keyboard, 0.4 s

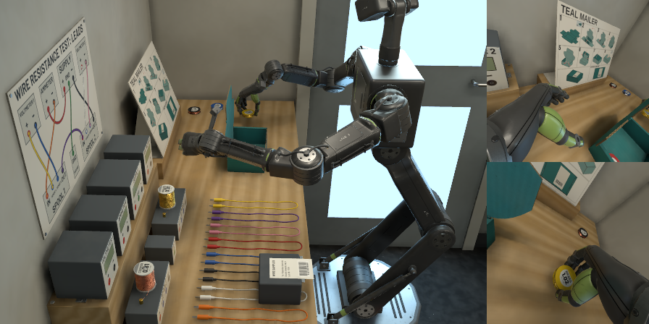R 20 993 2011, 1 100 0, -95 0 31, 49, tips 15 13 124, 21 77 125, 4 77 126, -13 69 122, -27 71 109. L -140 883 1550, 25 62 74, 95 -1 -31, 84, tips 15 3 125, 21 -96 126, 4 -96 126, -13 -97 122, -27 -97 106. Base. Camera 1051, 0 53 85, 100 0 0

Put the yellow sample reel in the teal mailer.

R> d16 r40 s52 i2 q4 j6 x15 L> x1
